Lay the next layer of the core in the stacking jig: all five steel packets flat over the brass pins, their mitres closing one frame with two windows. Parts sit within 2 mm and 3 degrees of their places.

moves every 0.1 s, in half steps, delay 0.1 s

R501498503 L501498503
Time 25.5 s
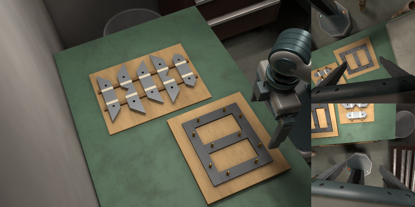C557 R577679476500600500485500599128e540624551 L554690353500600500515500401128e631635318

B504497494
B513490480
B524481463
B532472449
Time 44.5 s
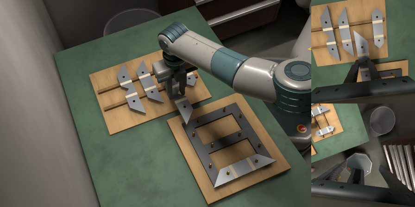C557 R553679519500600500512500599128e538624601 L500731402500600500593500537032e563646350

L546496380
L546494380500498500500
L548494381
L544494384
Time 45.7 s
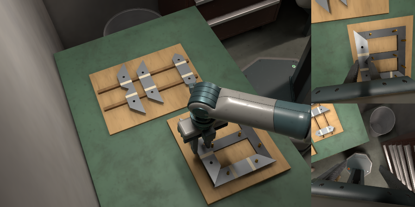C557 R553679519500600500512500599128e538625602 L516734357500600500592500539032e599661337

hold
L502500501
L502504501500502500500
L502514501
L504522502
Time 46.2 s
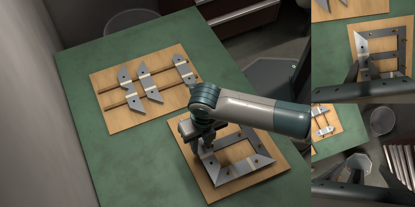C557 R553679519500600500512500599128e538625602 L516735357500600500592500538032e599661337

L504528502499500502500
L504530500
L503524497
L503514497500500500500
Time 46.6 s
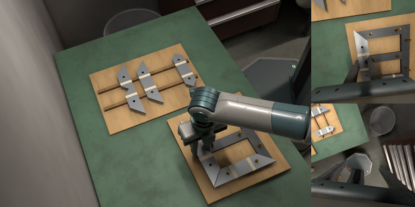C557 R553679519500600500512500599128e538625602 L516740357499600500593500538032e599662337

hold
hold
hold
L503504497500500500510
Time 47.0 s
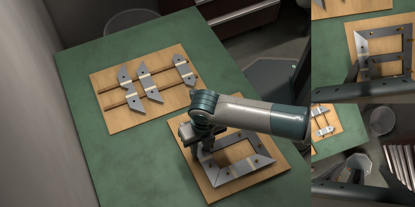C557 R553679519500600500512500599128e538624601 L516742357500600500593500538032e598661337

L503504497500500500506
hold
L502500501
hold
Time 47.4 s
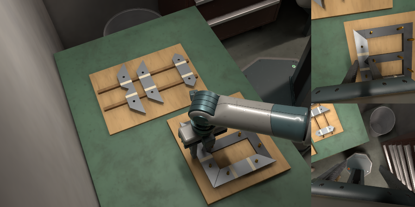C557 R553679519500600500512500599128e537625601 L517742357500600500593500538039e598662337

hold
L502482501
L501464503
L498444508
L492438518
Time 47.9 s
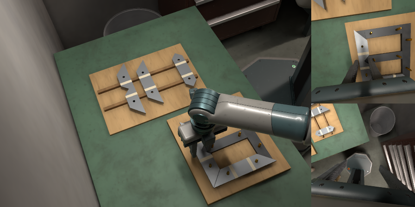C557 R553679519500600500512500599128e538625601 L516739357500600500593500538038e599661337

L478452543
L463470567
L448488590e416460521
L437494603498500499520e401454529
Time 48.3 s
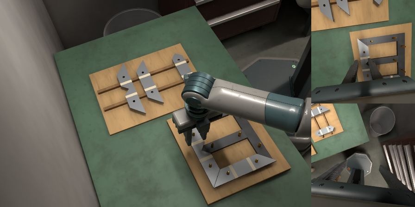C557 R553679519500600500512500599128e538625602 L512731365500600500593500538038e594659338

L433496612e390450538
L432496614499502502500e386456547
L431496616
L433498617
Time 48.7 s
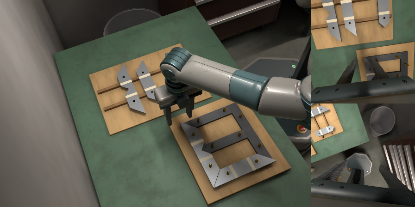C557 R553679519500600500512500599128e538624601 L498731387500600499593500537058e571649346

L433498617
L433496617
L431496616e393476581
L432498614e401480582
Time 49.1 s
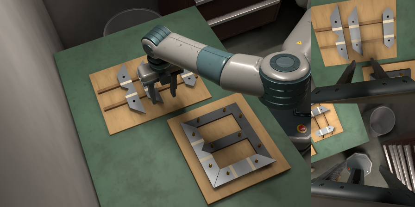C557 R553679519500600500512500599128e538624601 L485731407500600499593500537058e552644358

L439504604e410486582
L448512590
L462524568500502500500
L474532547
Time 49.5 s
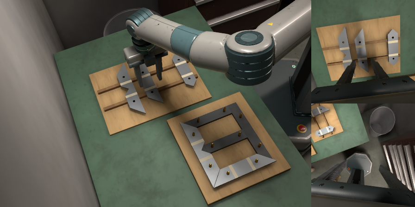C557 R553679519500600500512500599128e537624601 L476733423500600499593500537058e541642369

L487530527
L494520513501500503500
hold
hold
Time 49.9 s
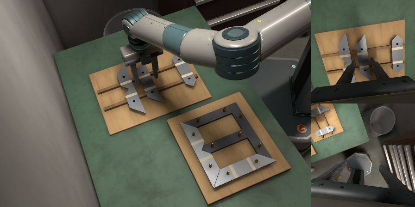C557 R553679519500600500512500599128e537624601 L473738427500600499593500536058e535645374

L502498501
hold
hold
L504510502
L505522503
